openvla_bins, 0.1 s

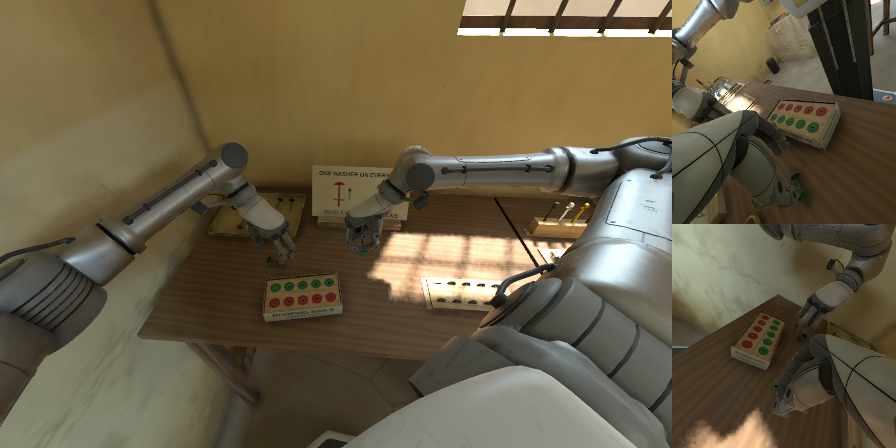R 68 64 628, 5 85 52, -100 4 3, 0, tips 19 44 122, 20 56 123, 7 48 70, -11 45 62. L -161 73 643, 0 73 68, -90 -30 32, 55, tips 13 -15 134, 26 -86 135, 6 -86 135, -11 -43 72. Base. Head -34 43. Camera 1387, 0 -73 -69

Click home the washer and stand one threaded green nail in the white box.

140 135 121 127 129 130 0 128 128 128 128 128 128 128 128 128 128 128 128 126 129 132 128 127 126 135 128 128 128 128 128 128 128 128 128 128 128 128 128 128 128 128 128
